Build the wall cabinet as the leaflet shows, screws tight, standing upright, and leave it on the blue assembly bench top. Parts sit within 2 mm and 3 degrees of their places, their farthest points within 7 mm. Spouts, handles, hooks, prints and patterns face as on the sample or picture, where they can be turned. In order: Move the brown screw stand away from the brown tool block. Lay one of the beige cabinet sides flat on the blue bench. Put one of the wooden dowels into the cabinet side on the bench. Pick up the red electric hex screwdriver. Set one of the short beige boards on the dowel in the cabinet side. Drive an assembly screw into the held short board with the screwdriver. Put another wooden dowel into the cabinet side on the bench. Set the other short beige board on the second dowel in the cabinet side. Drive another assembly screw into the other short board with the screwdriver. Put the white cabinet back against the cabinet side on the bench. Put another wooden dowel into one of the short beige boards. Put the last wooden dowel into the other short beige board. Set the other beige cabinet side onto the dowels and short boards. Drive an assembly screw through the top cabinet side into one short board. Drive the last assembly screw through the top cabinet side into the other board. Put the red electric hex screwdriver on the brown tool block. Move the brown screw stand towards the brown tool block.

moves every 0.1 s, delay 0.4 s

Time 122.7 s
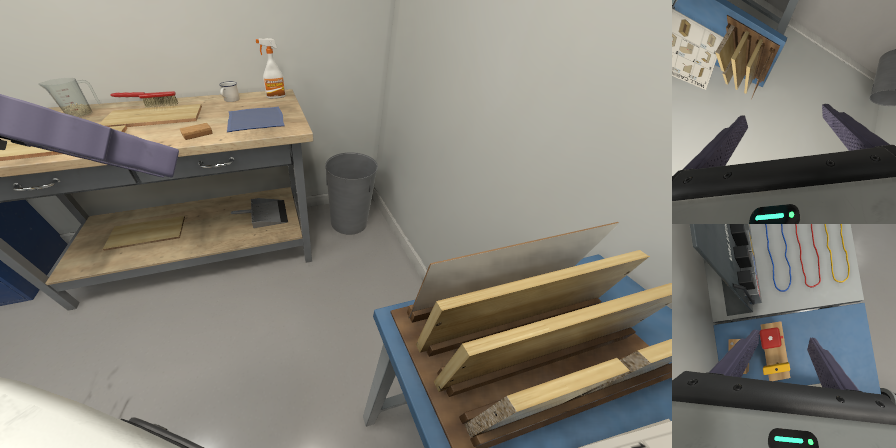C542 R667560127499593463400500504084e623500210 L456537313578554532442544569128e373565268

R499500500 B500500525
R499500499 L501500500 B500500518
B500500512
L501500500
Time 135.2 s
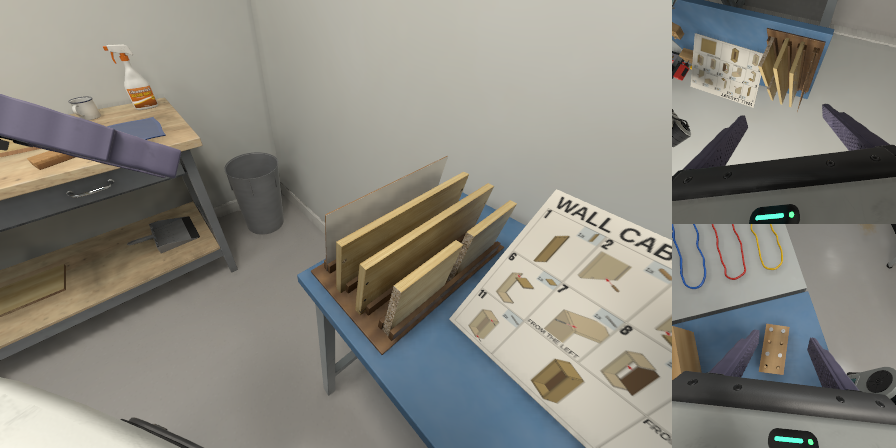C542 R633589194512588453403501477083e574501270 L456537313578554532442544569128e372564266

R500500500
hold
B499500499
B493500492
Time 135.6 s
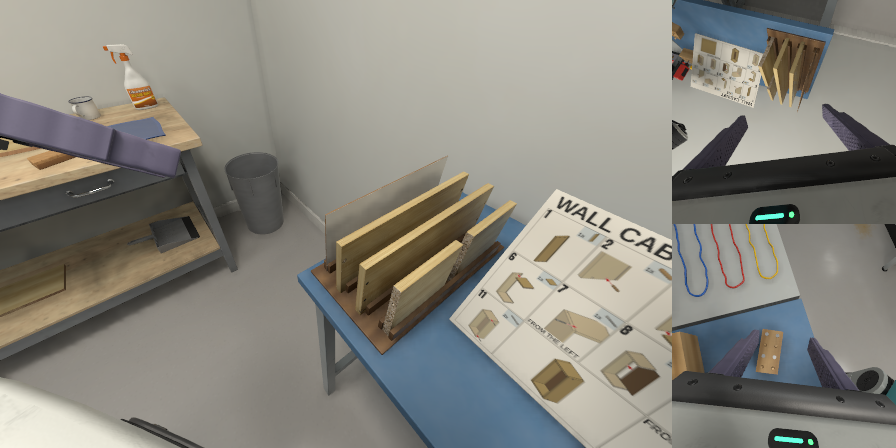C542 R631582192511587453403500477083e569498270 L456537313578554532442544569128e372564266

B481500480
B467501466
R499500496 B455502454
L500499498 B447503444
B442503438
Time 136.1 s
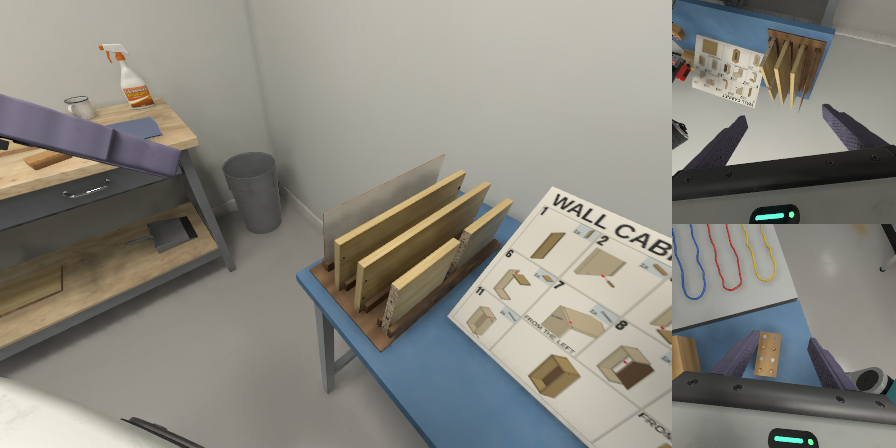C543 R631582192511587452403500477083e569498271 L456537313578554532442544569128e372564265

B440503436
R500500499 B441503438
L500500500 B446503443
B454503451
